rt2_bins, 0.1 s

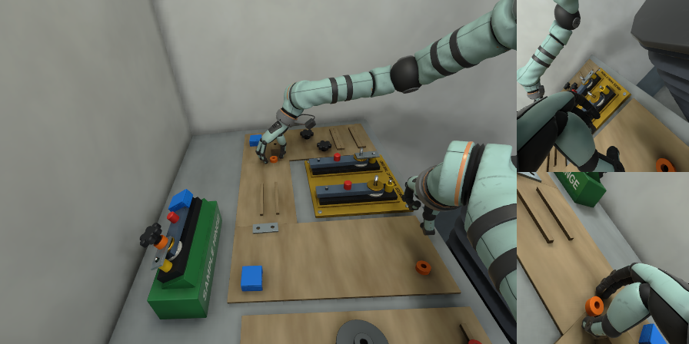R 550 -407 14, 0 0 -100, 97 26 0, 38, tips 13 15 104, 20 65 105, 5 65 105. L 290 -55 98, -1 0 -100, 1 100 0, 30, tips 13 -10 91, 13 -69 91, 5 -36 62. Base. Camera 528 300 501, 8 -79 -60, -99 -2 -11

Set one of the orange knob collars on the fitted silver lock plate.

0 128 128 128 128 128 128 162 128 128 128 128 127 128 128 127 128 128 128 128 128 128 128 160 128 128 128 128 128 128 128 128 128 128 128 128
